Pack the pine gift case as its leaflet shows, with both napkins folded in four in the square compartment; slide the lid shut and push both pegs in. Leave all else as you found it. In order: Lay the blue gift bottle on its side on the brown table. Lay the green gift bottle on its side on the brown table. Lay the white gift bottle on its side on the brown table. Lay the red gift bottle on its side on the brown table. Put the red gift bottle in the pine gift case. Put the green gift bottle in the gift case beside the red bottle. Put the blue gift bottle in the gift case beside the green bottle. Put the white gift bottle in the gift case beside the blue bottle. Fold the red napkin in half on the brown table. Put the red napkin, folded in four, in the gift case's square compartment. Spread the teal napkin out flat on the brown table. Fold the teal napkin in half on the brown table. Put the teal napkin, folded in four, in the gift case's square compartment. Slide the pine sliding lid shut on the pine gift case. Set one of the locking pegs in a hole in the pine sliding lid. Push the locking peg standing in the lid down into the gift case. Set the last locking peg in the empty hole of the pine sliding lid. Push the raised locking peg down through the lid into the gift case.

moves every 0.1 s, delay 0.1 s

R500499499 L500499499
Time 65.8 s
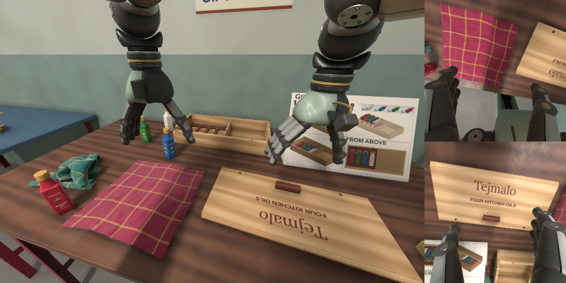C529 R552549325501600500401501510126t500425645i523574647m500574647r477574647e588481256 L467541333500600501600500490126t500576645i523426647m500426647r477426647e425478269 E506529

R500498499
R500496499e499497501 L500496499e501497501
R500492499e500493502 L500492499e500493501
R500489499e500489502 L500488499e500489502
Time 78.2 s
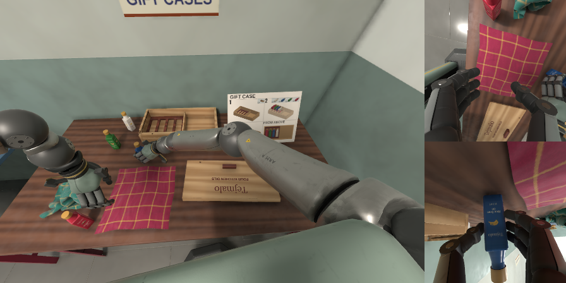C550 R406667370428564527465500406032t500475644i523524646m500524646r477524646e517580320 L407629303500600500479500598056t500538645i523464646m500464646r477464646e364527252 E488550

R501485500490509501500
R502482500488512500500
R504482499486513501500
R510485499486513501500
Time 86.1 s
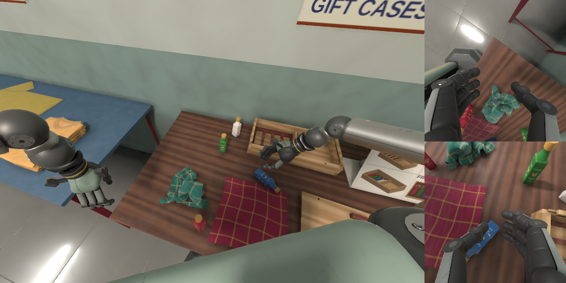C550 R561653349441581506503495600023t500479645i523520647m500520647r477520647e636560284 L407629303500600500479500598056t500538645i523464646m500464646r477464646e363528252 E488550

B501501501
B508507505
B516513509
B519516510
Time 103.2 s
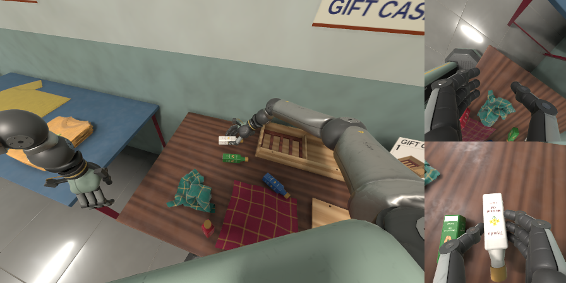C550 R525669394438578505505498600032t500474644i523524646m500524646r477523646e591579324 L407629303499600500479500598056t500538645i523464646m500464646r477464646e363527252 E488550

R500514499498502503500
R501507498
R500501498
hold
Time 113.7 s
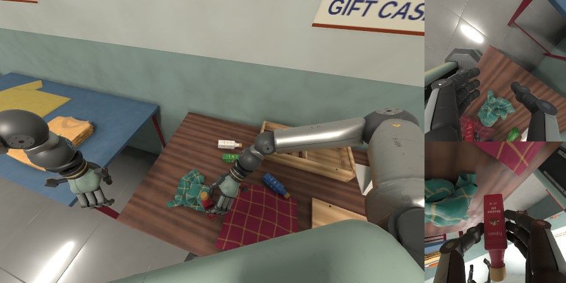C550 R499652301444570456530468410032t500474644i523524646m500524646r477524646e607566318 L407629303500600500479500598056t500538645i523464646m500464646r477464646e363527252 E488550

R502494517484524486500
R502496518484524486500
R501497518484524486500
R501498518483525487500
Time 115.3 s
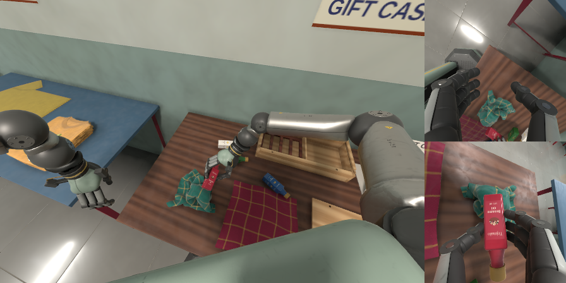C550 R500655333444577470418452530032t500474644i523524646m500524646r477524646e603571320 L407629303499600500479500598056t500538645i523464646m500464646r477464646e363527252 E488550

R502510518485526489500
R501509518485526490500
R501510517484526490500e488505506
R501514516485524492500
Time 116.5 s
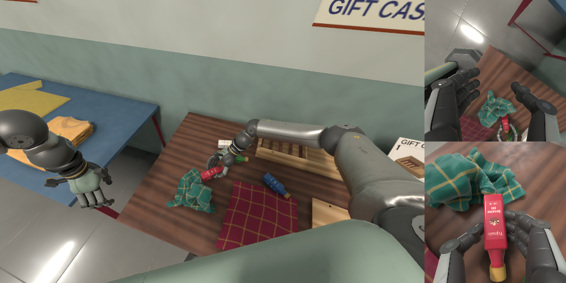C550 R501675347442577472457500590032t500475644i523524646m500524646r477524646e593583321 L407629303499600500479500598056t500538645i523464646m500464646r477464646e363527252 E488550

hold
hold
R506498498
R511497496
R517498495
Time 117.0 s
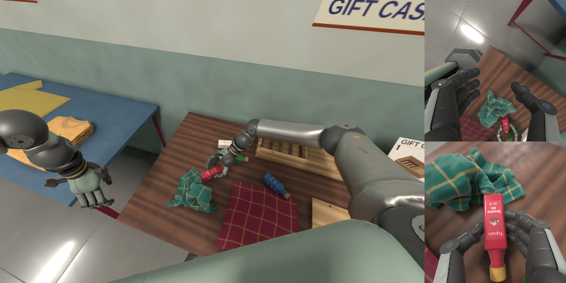C550 R502675347442577472457500590032t500475644i523524646m500524646r477524646e594582321 L407629303500600500479500598056t500538645i523464646m500464646r477464646e363527252 E488550

R519499495
R517500495
R513500496
R506500497
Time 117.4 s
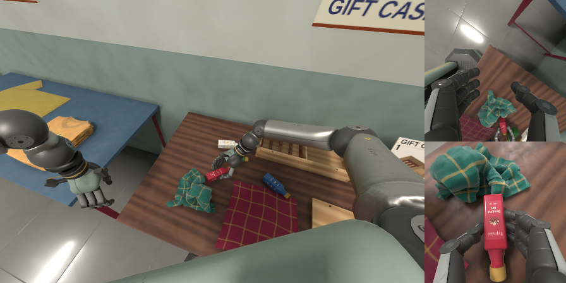C550 R509675346442577473457500590032t500475644i523524646m500524646r477524646e599581319 L407629303499600500479500598056t500538645i523464646m500464646r477464646e363527252 E488550

hold
hold
hold
R501500499t500513496i500493499m500492498r500493498
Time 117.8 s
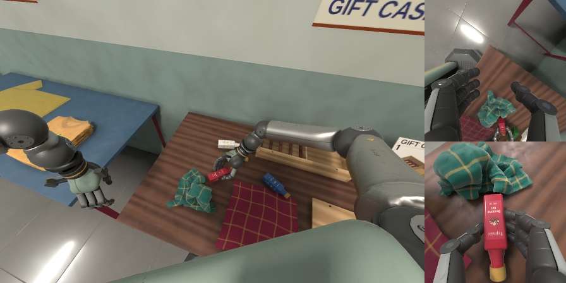C550 R510675345442577472457500590032t500475644i523524646m500524646r477524646e600581318 L407629303499600500479500598056t500538645i523464646m500464646r477464646e363527252 E488550

Rt500505499i500498500m500497500r500497500
Rt500499500i500501500m500501500r500501500
hold
Rt500499500m500501500r500501500
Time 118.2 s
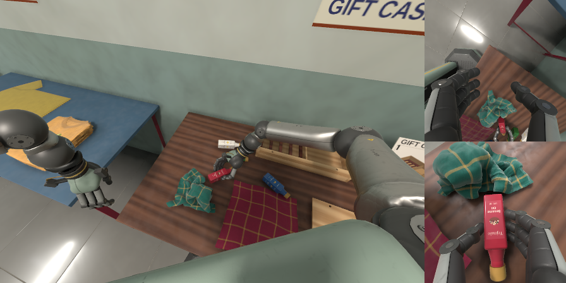C550 R510675345442577472457500590035t500473645i523525647m500525647r477525647e600581318 L407629303499600500479500598056t500538645i523464646m500464646r477464646e363527252 E488550

Ri500501500
Rt500497500i500503500m500503500r500503500
R500498500t500493500i500507500m500507500r500507500
R502492500t500489500i500510500m500510500r500510500
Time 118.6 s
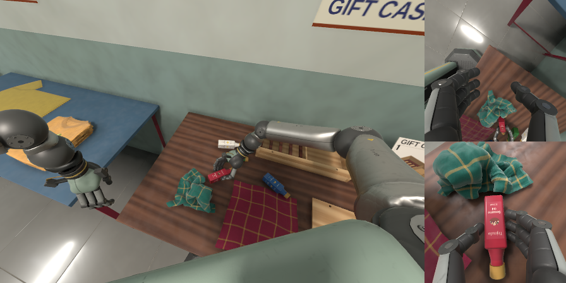C550 R510675345442577472457500590039t500471645i523527647m500527647r477527647e600581318 L407629303499600500479500598056t500538645i523464646m500464646r477464646e363527252 E488550

R505484501i500509500m500509500r500509500
R508475502t500494500e508484501
R509469502501498500500t500499500i500501500m500501500r500501500
R507469502506491498500t500498500i500503500m500502500r500503500
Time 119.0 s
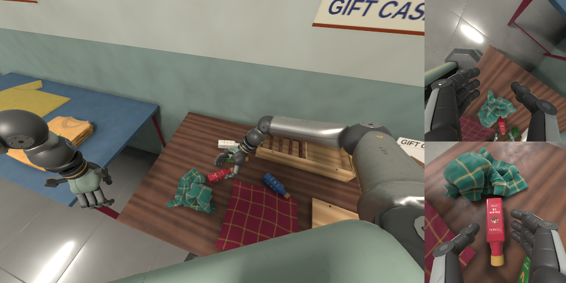C550 R513668346442577473457499590057t500462645i523536647m500536647r477536647e603578318 L407629303499600500479500598056t500538645i523464646m500464646r477464646e363527252 E488550

R504472501511484497500t500494500i500506500m500505500r500506500
R500480500515479496500t500491500i500509500m500509500r500509500
R498488498517477495500t500489500i500511500m500511500r500511500
R497491498517475495500t500488500i500511500m500512500r500511500
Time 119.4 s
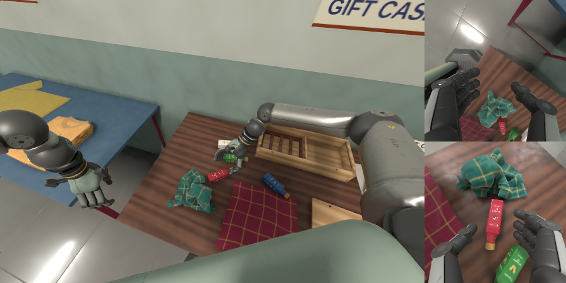C550 R514658347453584474436487575068t500456645i523543647m500542647r477543647e603570320 L407629303499600500479500598056t500538645i523464646m500464646r477464646e363527252 E488550

R497492497517475495500t500490500i500509500r500509500
R497491497516474494500
R497492497515474494500t500497500e482482513
R496491498514473494500
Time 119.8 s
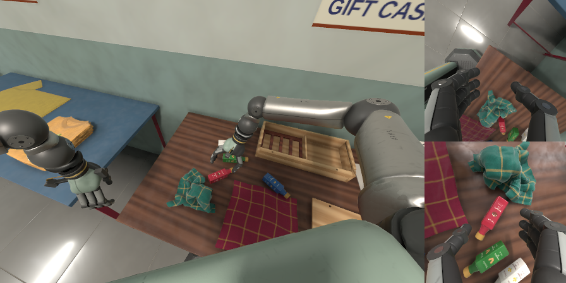C550 R513654347468593481411478541088t500446645i523553647m500552647r477553647e598564324 L407629303499600500479500598056t500538645i523464646m500464646r477464646e363527252 E488550

R497492498513473493500
R497492498512473492500
R498492497510473491500
R498492497510472491500
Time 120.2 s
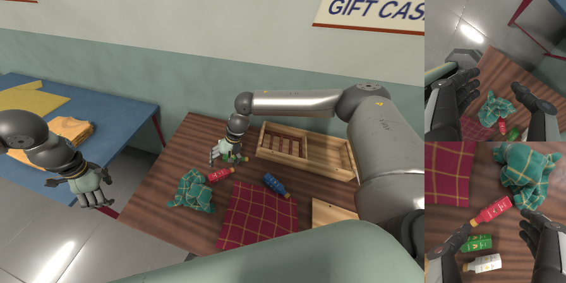C550 R512651347485598489401485498089t500446645i523553647m500552647r477553647e590556329 L407629303499600500479500598056t500538645i523464646m500464646r477464646e363527252 E488550

R497492497509473492500e474480509
R498493497508478493500e475477507
R499495498506483494500e482481506
R500497498503491497500 Le500502502
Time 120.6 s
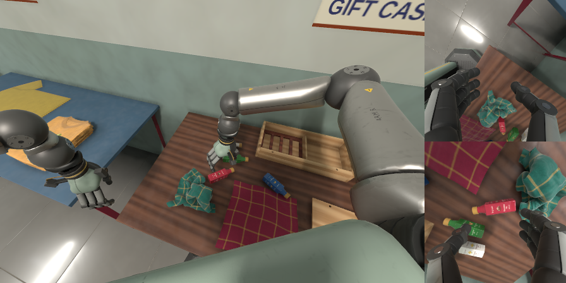C550 R511648346498600498407497464089t500446645i523553647m500552647r477553647e580548333 L407629303499600500479500598056t500538645i523464646m500464646r477464646e363527252 E488550

hold
hold
hold
hold
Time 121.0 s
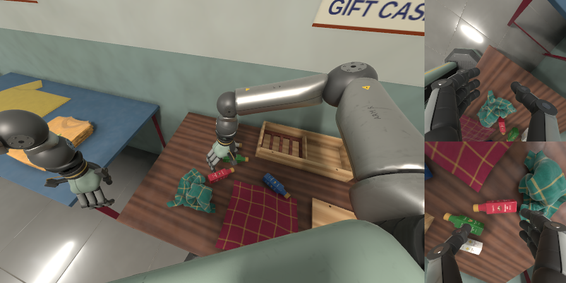C550 R511648346500600500410500457089t500446645i523553647m500552647r477553647e578547333 L407629303499600500479500598056t500538645i523464646m500464646r477464646e363528252 E488550

R501500499
R501500499
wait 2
Rt500497500i500503500m500504500r500503500
R501500498t500484498i500516498m500516498r500516498
Rt500468492i500531493m500531493r500533492
Rt500458482i500541484m500542484r500538486
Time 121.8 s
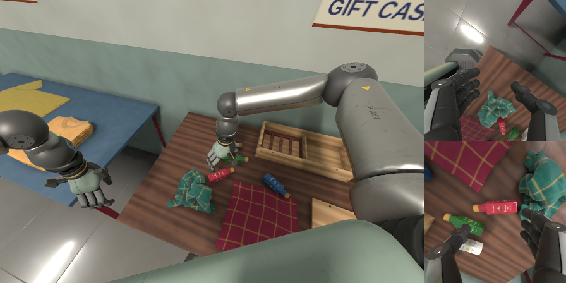C550 R511648346500600500410500457098t500442645i523558647m500557647r477558647e578547333 L407629303500600500479500598056t500538645i523464646m500464646r477464646e363528252 E488550

R501499500t500466481i500531485r500533483
Rt500479487i500520488m500520488
Rt500489492m500509493r500510493
hold
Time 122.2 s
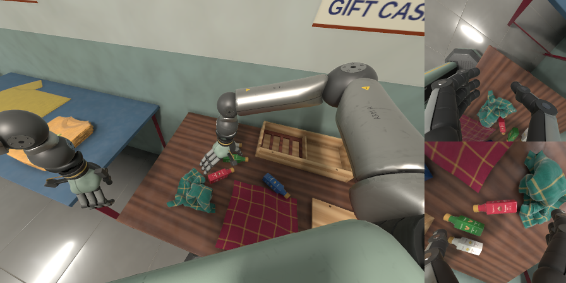C550 R511648346500600500410500457126t500406632i523598632m500598632r477598631e578547333 L407629303500600500479500598056t500538645i523464646m500464646r477464646e363528252 E488550

hold
R502508497t500504503i500496502m500496502r500495503
R503518495t500508507i500492505m500492505r500490506
R503527495t500511509i500489506m500489506r500488507e496513502
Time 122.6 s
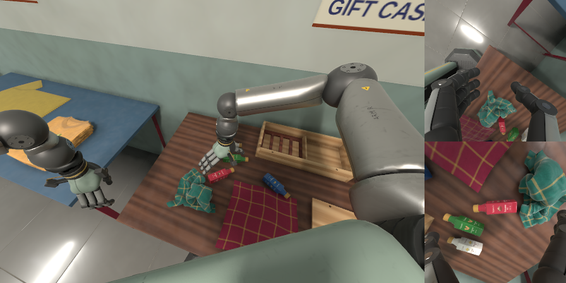C550 R511649346500600500410500457126t500399626i523601630m500601629r477601630e578548333 L407629303500600500479500598056t500538645i523464646m500464646r477464646e363528252 E488550

R501531497t500505504i500490506m500494503r500494503
R501527499t500505504i500495502m500495503r500495503
R501519499t500502502i500499501r500499501
R501510499t500504503i500499501r500499501
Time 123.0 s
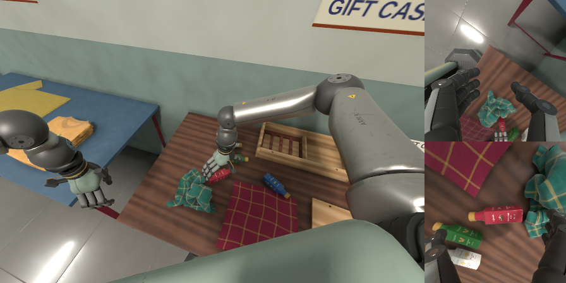C550 R512662345501600500410500457126t500407633i523589636m500591635r477590636e576554334 L407629303500600500479500598056t500538645i523464646m500464646r477464646e363528252 E488550

Rt500501501i500501500
Rt500501501
Rt500507504i500497502m500497502r500497502
Rt500502501i500498501m500500501r500499500
Rt500502501m500501500
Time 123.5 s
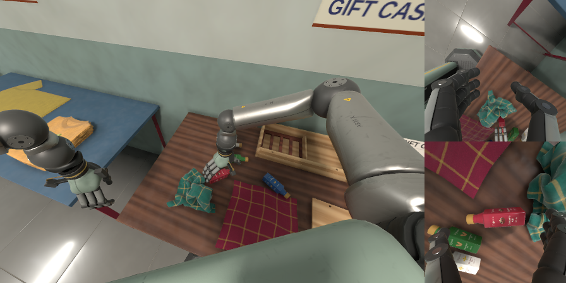C550 R512664345500600500410500457126t500412637i523589637m500589637r477588637e576556334 L407629303500600500479500598056t500538645i523464646m500464646r477464646e363528252 E488550

Rt500505503i500497502m500498501r500498501
R500498500t500510505i500495502m500495502r500496502
Ri500496502
Rt500495497i500502499m500500501r500501500
Rt500492496i500503499m500502500
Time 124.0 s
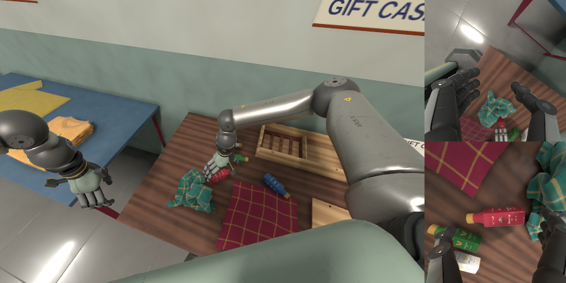C550 R512664345500600500410500457126t500420641i523584639m500585639r477585639e576556334 L407629303500600500479500598056t500538645i523464646m500464646r477464646e363528252 E488550

hold
R501503499
R501510500
R501517500
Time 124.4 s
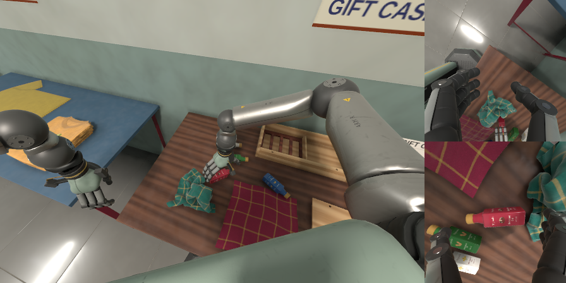C550 R512664345500600500410500457126t500412637i523587638m500588638r477587638e576556334 L407629303500600500479500598056t500538645i523464646m500464646r477464646e363528252 E488550

R501522500
R501521500t500503502i500497502m500495503r500498502
R500517499500500501500t500507504i500493504m500491505r500494504
R501511499t500510506i500491506m500489507r500491506
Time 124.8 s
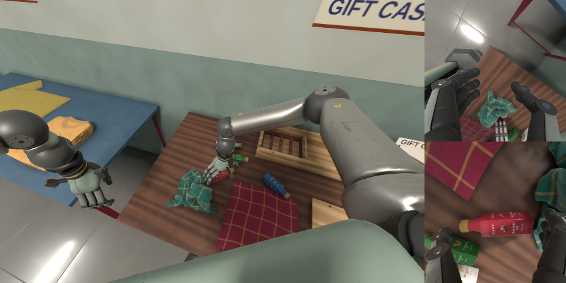C550 R512674345500600500410500457126t500413638i523586639m500586640r477587639e574561333 L407629303500600500479500598056t500538645i523464646m500464646r477464646e363528252 E488550

R501504499t500510507i500489507m500488506r500489507
Rt500509505i500490505m500495503r500489505
Rt500499499i500501499m500499500r500501499
Rt500503501i500502499m500498501r500502499
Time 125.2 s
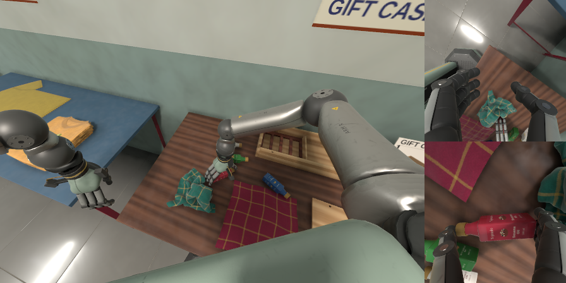C550 R512676345500600500410500457126t500420643i523574646m500578645r477577645e574563333 L407629303500600500479500598056t500538645i523464646m500464646r477464646e363528252 E488550

Rt500508502i500500499m500494502r500499500
Rt500511504i500497501m500493503r500495502
Rt500512505i500494503m500490505r500492504
Rt500512505i500494503m500488505r500492504
Rm500487505
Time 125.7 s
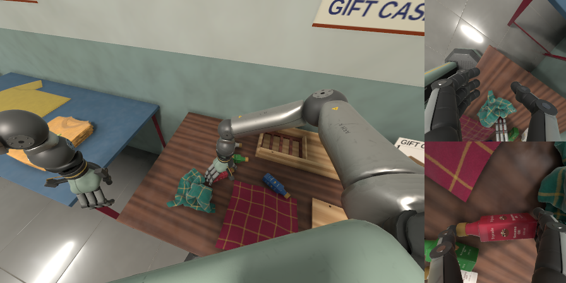C550 R512676345500600500410500457126t500422643i523574646m500578644r477578644e574563333 L407629303500600500479500598056t500538645i523464646m500464646r477464646e363528252 E488550

Rr500492503
R501493500t500513505i500498501
R501481500e502488501
R501466499e505479501
